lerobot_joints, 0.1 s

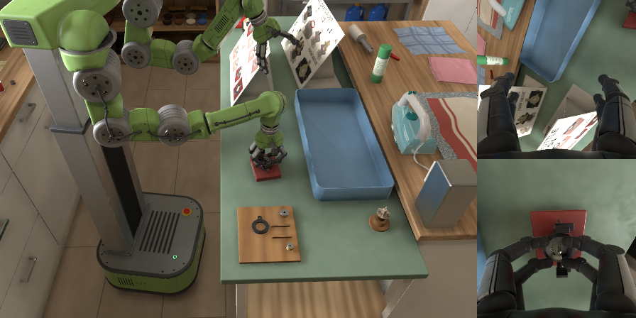R joints -20 -1 66 37 134 128 -45, 523 -40 40, -1 -1 -100, -95 -31 1, 16, tips 19 -17 131, 18 15 130, -18 14 130, -18 -13 130. L joints 6 -16 84 76 117 152 143, 537 244 289, 50 5 -87, -72 -53 -45, 126, tips 18 74 147, 18 -74 147, -18 -74 147, -18 74 147. Torso joints 684. Camera 535 -984 1026, -8 69 -72, 99 12 0
{"right_j1.pos": -19.8, "right_j2.pos": -0.8, "right_j3.pos": 66.1, "right_j4.pos": 36.6, "right_j5.pos": 133.6, "right_j6.pos": 128.4, "right_j7.pos": -44.6, "right_grip.pos": 12, "right_thumb_x.pos": 18.6, "right_thumb_y.pos": -16.7, "right_thumb_z.pos": 130.8, "right_index_x.pos": 18.4, "right_index_y.pos": 15.1, "right_index_z.pos": 130.3, "right_middle_x.pos": -18.4, "right_middle_y.pos": 14.4, "right_middle_z.pos": 130.4, "right_ring_x.pos": -18.4, "right_ring_y.pos": -13.2, "right_ring_z.pos": 130.2, "left_j1.pos": 5.7, "left_j2.pos": -15.6, "left_j3.pos": 83.9, "left_j4.pos": 76.2, "left_j5.pos": 116.5, "left_j6.pos": 151.9, "left_j7.pos": 143.4, "left_grip.pos": 100, "left_thumb_x.pos": 18.4, "left_thumb_y.pos": 74.0, "left_thumb_z.pos": 146.6, "left_index_x.pos": 18.4, "left_index_y.pos": -74.1, "left_index_z.pos": 146.5, "left_middle_x.pos": -18.4, "left_middle_y.pos": -74.1, "left_middle_z.pos": 146.5, "left_ring_x.pos": -18.4, "left_ring_y.pos": 74.1, "left_ring_z.pos": 146.5, "t1.pos": 684.3}

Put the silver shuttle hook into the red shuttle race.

{"right_j1.pos": -19.8, "right_j2.pos": -0.7, "right_j3.pos": 66.0, "right_j4.pos": 36.5, "right_j5.pos": 133.6, "right_j6.pos": 128.4, "right_j7.pos": -44.6, "right_grip.pos": 1, "right_thumb_x.pos": 18.6, "right_thumb_y.pos": -16.2, "right_thumb_z.pos": 129.8, "right_index_x.pos": 18.4, "right_index_y.pos": 13.1, "right_index_z.pos": 129.3, "right_middle_x.pos": -18.4, "right_middle_y.pos": 12.9, "right_middle_z.pos": 129.9, "right_ring_x.pos": -18.4, "right_ring_y.pos": -11.7, "right_ring_z.pos": 129.7, "left_j1.pos": 5.7, "left_j2.pos": -15.6, "left_j3.pos": 83.9, "left_j4.pos": 76.1, "left_j5.pos": 116.5, "left_j6.pos": 151.9, "left_j7.pos": 143.4, "left_grip.pos": 100, "left_thumb_x.pos": 18.4, "left_thumb_y.pos": 74.0, "left_thumb_z.pos": 146.6, "left_index_x.pos": 18.4, "left_index_y.pos": -74.1, "left_index_z.pos": 146.5, "left_middle_x.pos": -18.4, "left_middle_y.pos": -74.1, "left_middle_z.pos": 146.5, "left_ring_x.pos": -18.4, "left_ring_y.pos": 74.1, "left_ring_z.pos": 146.5, "t1.pos": 684.3}
